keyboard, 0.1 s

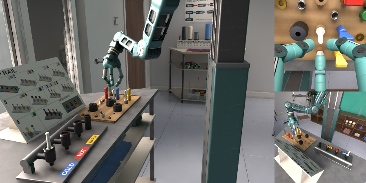R -140 326 1237, 0 100 0, 74 0 68, 22, tips 0 -19 152, 17 10 152, -17 10 152. Base. Camera 439, -1 29 96, 100 3 0

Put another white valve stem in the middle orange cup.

> f7
